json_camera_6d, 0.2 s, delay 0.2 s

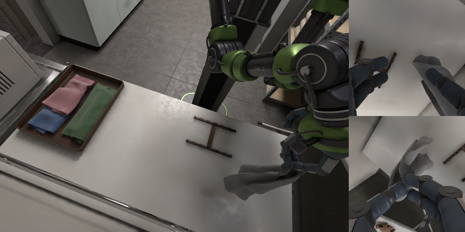R 284 107 398, 1 66 76, -46 -66 59, 0, tips 0 -10 146, 12 6 147, -12 7 147. L 413 58 581, -24 62 74, 6 77 -63, 50, tips 0 34 145, 12 -33 146, -12 -33 146. Base. Camera 1628, 9 -48 -87
{"right": {"position": [0.284, 0.107, 0.398], "rotation": [-0.886, 0.359, -0.294, -0.464, -0.665, 0.586], "gripper": 0.000, "thumb": [0.000, -0.010, 0.146], "index": [0.012, 0.006, 0.147], "middle": [-0.012, 0.007, 0.147]}, "left": {"position": [0.413, 0.058, 0.581], "rotation": [0.969, 0.108, 0.221, 0.057, 0.774, -0.630], "gripper": 0.050, "thumb": [0.000, 0.034, 0.145], "index": [0.012, -0.033, 0.146], "middle": [-0.012, -0.033, 0.146]}, "base": [0.000, 0.000, 0.000]}

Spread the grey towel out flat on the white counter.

{"right": {"position": [0.222, 0.065, 0.381], "rotation": [-0.914, 0.305, -0.268, -0.406, -0.667, 0.625], "gripper": 0.000, "thumb": [0.000, 0.008, 0.138], "index": [0.012, -0.007, 0.141], "middle": [-0.012, -0.006, 0.141]}, "left": {"position": [0.391, 0.064, 0.583], "rotation": [0.944, 0.179, 0.275, 0.036, 0.776, -0.630], "gripper": 0.050, "thumb": [0.000, 0.035, 0.145], "index": [0.012, -0.033, 0.146], "middle": [-0.012, -0.033, 0.146]}, "base": [0.000, 0.000, 0.000]}
